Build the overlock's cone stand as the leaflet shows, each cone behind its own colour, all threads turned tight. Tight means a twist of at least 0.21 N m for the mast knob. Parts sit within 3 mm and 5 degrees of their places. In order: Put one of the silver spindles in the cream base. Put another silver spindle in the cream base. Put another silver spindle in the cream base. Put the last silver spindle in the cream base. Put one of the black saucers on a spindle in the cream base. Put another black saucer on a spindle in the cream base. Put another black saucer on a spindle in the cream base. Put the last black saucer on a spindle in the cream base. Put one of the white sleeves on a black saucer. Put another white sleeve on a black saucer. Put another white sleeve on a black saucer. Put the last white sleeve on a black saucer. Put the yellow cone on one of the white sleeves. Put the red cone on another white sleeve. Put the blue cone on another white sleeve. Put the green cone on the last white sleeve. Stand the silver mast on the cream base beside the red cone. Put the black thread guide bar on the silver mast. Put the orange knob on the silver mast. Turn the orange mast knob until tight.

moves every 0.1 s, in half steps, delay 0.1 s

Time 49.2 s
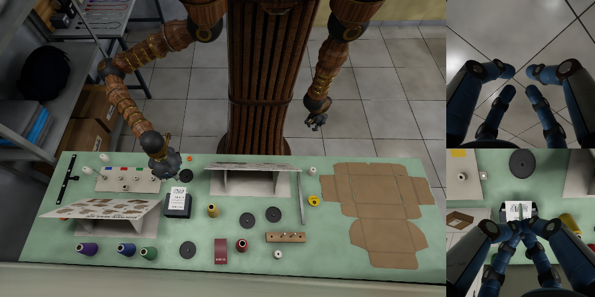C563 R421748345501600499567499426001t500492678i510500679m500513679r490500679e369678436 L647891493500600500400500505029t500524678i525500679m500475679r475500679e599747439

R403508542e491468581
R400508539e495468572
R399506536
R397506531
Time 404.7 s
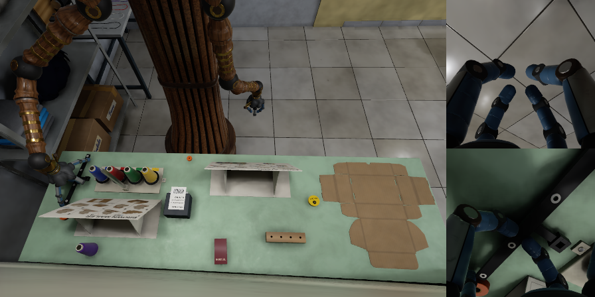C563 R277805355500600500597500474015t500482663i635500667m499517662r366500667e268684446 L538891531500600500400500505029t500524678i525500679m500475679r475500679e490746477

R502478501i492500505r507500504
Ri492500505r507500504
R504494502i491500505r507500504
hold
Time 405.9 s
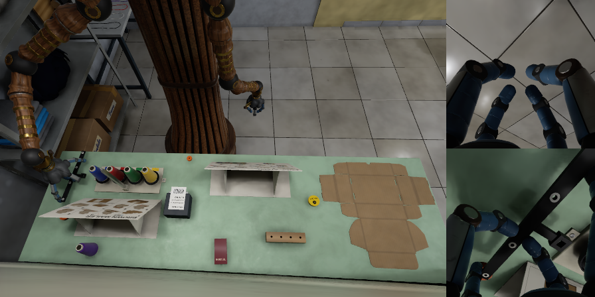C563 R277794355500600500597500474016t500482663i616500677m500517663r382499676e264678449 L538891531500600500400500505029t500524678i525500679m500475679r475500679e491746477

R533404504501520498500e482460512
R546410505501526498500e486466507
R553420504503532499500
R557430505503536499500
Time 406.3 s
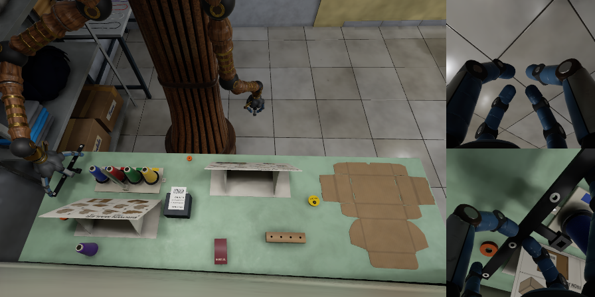C563 R285771356499600499591500458016t500482663i616500677m500517663r382500676e260667452 L538891531500600500400500505029t500524678i525500679m500475679r475500679e491746477

R557438504501536498500
R557444505500534500500
R557446505500534500500
R558450506501534498500e502494486
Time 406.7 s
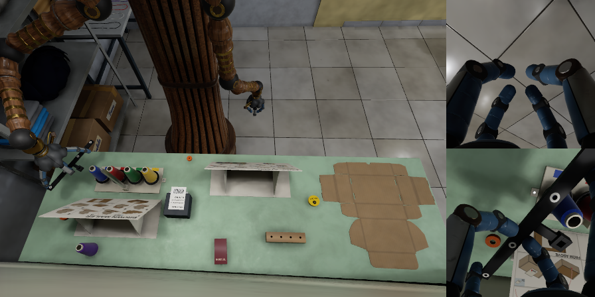C563 R297758357499600499576500435016t500482663i616500677m500517663r382500676e259666451 L538891531500600500400500505029t500524678i525500679m500475679r475500679e491746477

R558452506501534498500e502490481
R557452505503534499500
R557450505501534498500
R558450506501534498500
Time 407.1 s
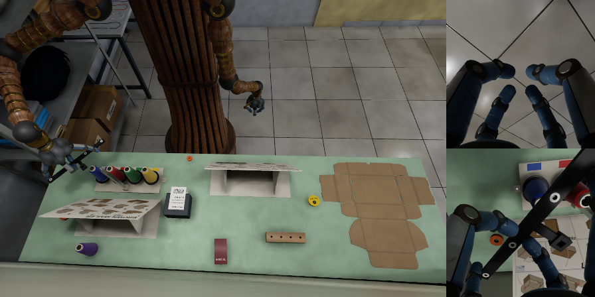C563 R309747358500600500556500417016t500482663i616500677m500517663r382500676e260665448 L538891531500600500400500505029t500524678i525500679m500475679r475500679e491746477

R558450506500534500500
R557452505500534500500
R557452505503534499500
R557454505503534499500e508494466
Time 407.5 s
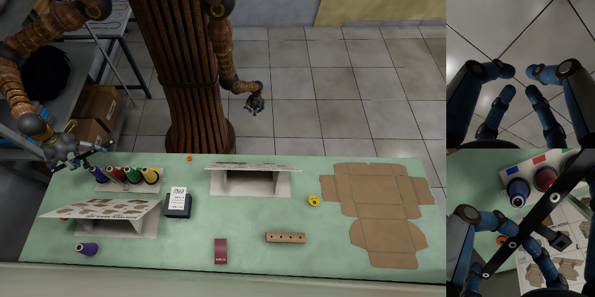C563 R322737359500600500531500405015t500482663i616500677m500517663r382500676e262665442 L538891531500600500400500505029t500524678i525500679m500475679r475500679e491746477

R557456505500534500500e511494465
R556462507500534500500e513500466
R558468506500534500500e514502464
R554476506500534500500
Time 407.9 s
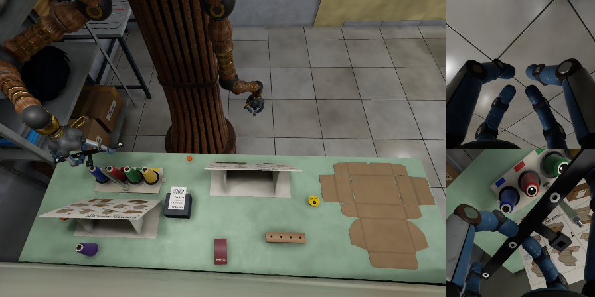C563 R334728360499600500505500400015t500482663i616500677m500517663r382500676e264664434 L538891531500600500400500505029t500524678i525500679m500475679r475500679e491746477

R552480506501530498500
R543488506501524498500
R531494505500518500500
R518496504500510500500
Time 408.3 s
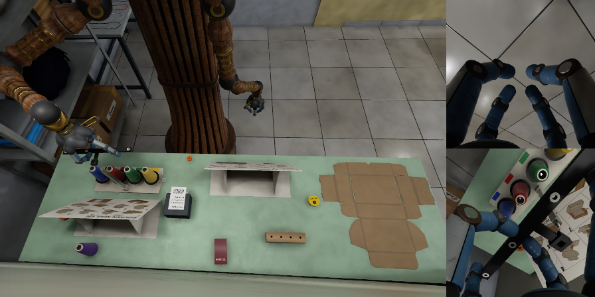C563 R343725360500600500485500401015t500482663i616500677m500517663r383500676e267666430 L538891531500600500400500505029t500524678i525500679m500475679r475500679e491746477

hold
hold
hold
R501512494501502498500
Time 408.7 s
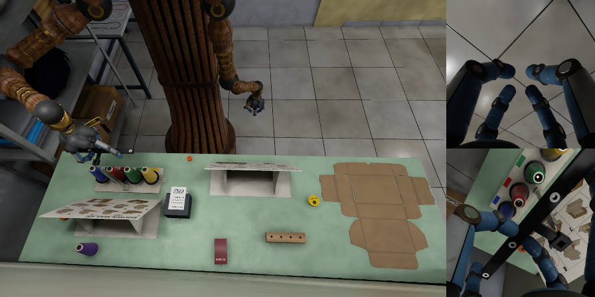C563 R345724361500600500480500402016t500482663i616500677m500517663r383500676e268667428 L538891531500600500400500505029t500524678i525500679m500475679r475500679e491746477

R499528487500502496500
R499532488
R498526495
R502514501
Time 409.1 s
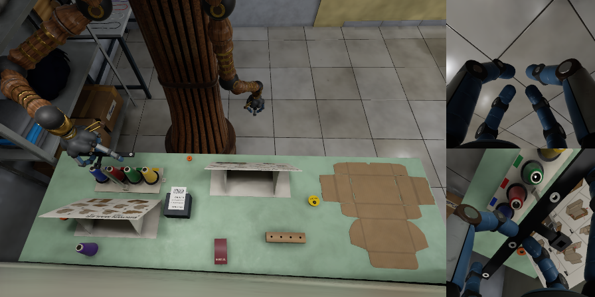C563 R345730358502600501479501402016t500482663i616500677m500517663r383500676e269671429 L538891531500600500400500505029t500524678i525500679m500475679r475500679e491746477

hold
R501498503
hold
hold
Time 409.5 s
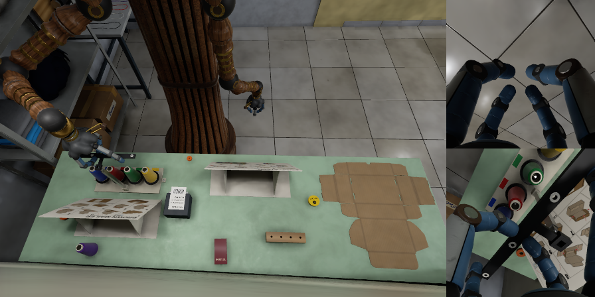C563 R345732358502600500479501402016t500482663i616500677m500517663r383500676e269671429 L538891531500600500400500505029t500524678i525500679m500475679r475500679e491746477

R501504503
R501512503
R501516503e503502499
R503516503
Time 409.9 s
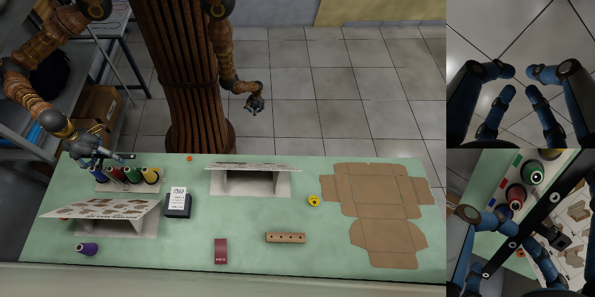C563 R345734358502600500479501402016t500482663i616500677m500517663r383500676e269672430 L538891531500600500400500505029t500524678i525500679m500475679r475500679e491746477

R503516503
R501516503
R502514501
R502512501
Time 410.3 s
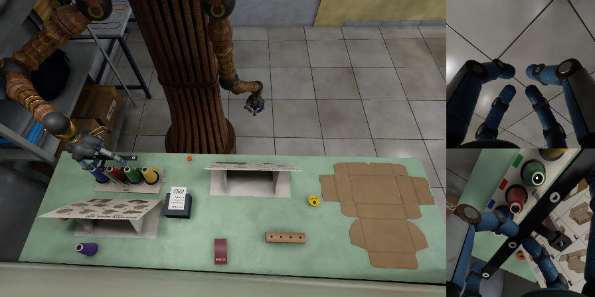C563 R345738358502600500479501402016t500482663i616500677m500517663r383500676e269674430 L538891531500600500400500505029t500524678i525500679m500475679r475500679e491746477

R501506503
hold
hold
hold
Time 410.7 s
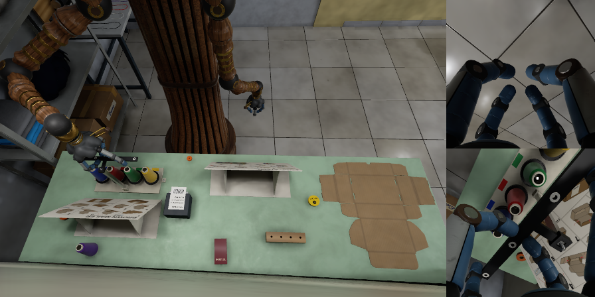C563 R345739358502600500479501402016t500482663i616500677m500517663r383500676e270675431 L538891531500600500400500505029t500524678i525500679m500475679r475500679e491746477

Rt500505496m500493495
Rt500499500m500499500r500500501
Rm500501500r500499500
Rt500498500m500502500r500500499
Rt500498500m500503500r500500499
Rt500496500i504500498m500505500r496500498
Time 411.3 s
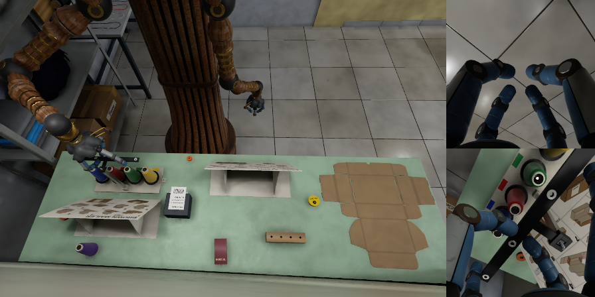C563 R345739358502600500479501402018t500481663i616500677m500518663r383499676e270674431 L538891531500600500400500505029t500524678i525500679m500475679r475500679e491746477

Rt500494500i515500491m500507500r485500492
Ri522500487r483501491
Ri522500486r480501488
Ri515500489r485501489
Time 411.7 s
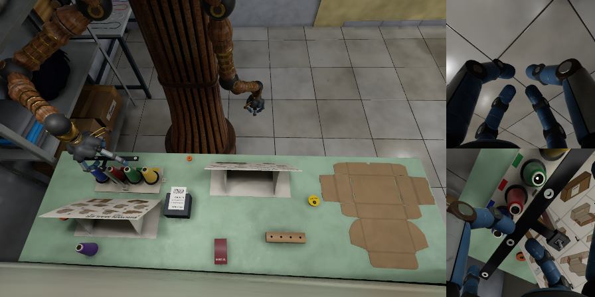C563 R345739358502600500479501402031t500475663i633500668m500525663r369500668e270674431 L538891531500600500400500505029t500524678i525500679m500475679r475500679e491746477

R503488503i508500493r490500492
R503466503i504500496r494500495
R502454501
R502456501499500502500i505500496
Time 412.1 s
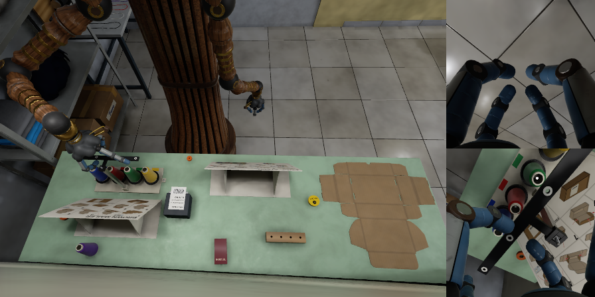C563 R345734358502600500479500402032t500474663i640500663m500525663r355500658e269672430 L538891531500600500400500505029t500524678i525500679m500475679r475500679e491746477

R501470503i505500496e498480490
R502486501i505500496e498488495
Re499496497
hold
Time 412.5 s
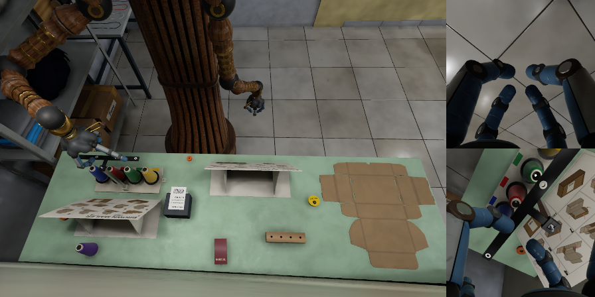C563 R345729358501600500479500402032t500474663i645500659m500526663r354500658e268669429 L538891531500600500400500505029t500524678i525500679m500475679r475500679e491746477

R501498503i502500498
Rt500497503i500500499m500504503r502500501
Rt500479513i492500506m500521513r510500508
Rt500449520i481500513m500545519r522500515
